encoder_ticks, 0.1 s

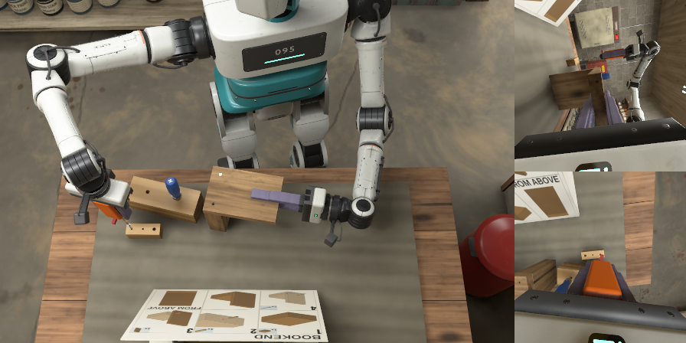R joints -27 106 38 96 -75 99 -136, 397 -473 200, 0 0 -100, -47 -88 0, 42. L joints 40 -1 -27 69 106 -87 -165, 426 -139 162, -40 -92 0, 0 0 100, 20. Torso joints 384. Base. Camera 890 -201 1401, -39 6 -92, 22 97 -3
1742,3254,2485,3143,1198,3172,505,42,2503,2034,1739,2832,3251,1060,175,20,384,0,0,2048

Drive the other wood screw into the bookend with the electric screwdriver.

1759,3278,2494,3120,1220,3198,500,32,2500,2034,1740,2835,3253,1062,173,0,384,0,0,2048
